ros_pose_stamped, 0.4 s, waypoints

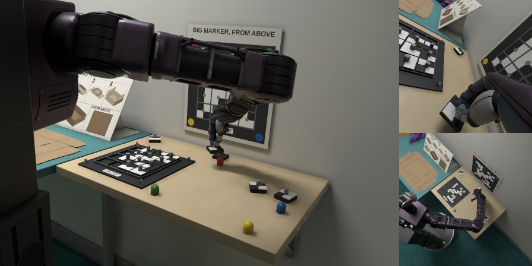R 498 -300 84, 2 6 -100, 78 62 5, 5, tips 12 30 105, 20 48 106, 5 48 105, -8 34 50, -18 34 45. Base. Camera -483 -465 404, 94 21 -28, 23 -97 6
pose: {position: {x: 0.4980, y: -0.2997, z: 0.0838}, orientation: {x: -0.434, y: -0.900, z: -0.031, w: 0.004}}
gripper: {position: 0.0051}
thumb: {thumb_x: 0.0124, thumb_y: 0.0303, thumb_z: 0.1047}
index: {index_x: 0.0197, index_y: 0.0478, index_z: 0.1061}
middle: {middle_x: 0.0051, middle_y: 0.0483, middle_z: 0.1054}
ring: {ring_x: -0.0082, ring_y: 0.0345, ring_z: 0.0502}
little: {little_x: -0.0183, little_y: 0.0338, little_z: 0.0453}
base: {forward: 0.0000, left: 0.0000, turn_left: 0.000}

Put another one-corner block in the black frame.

pose: {position: {x: 0.4941, y: -0.1986, z: 0.0841}, orientation: {x: -0.330, y: -0.943, z: -0.045, w: 0.016}}
gripper: {position: 0.0000}
thumb: {thumb_x: 0.0132, thumb_y: 0.0371, thumb_z: 0.1028}
index: {index_x: 0.0197, index_y: 0.0428, index_z: 0.1041}
middle: {middle_x: 0.0050, middle_y: 0.0454, middle_z: 0.1042}
ring: {ring_x: -0.0083, ring_y: 0.0347, ring_z: 0.0508}
little: {little_x: -0.0182, little_y: 0.0337, little_z: 0.0450}
base: {forward: 0.0001, left: -0.0001, turn_left: 0.000}
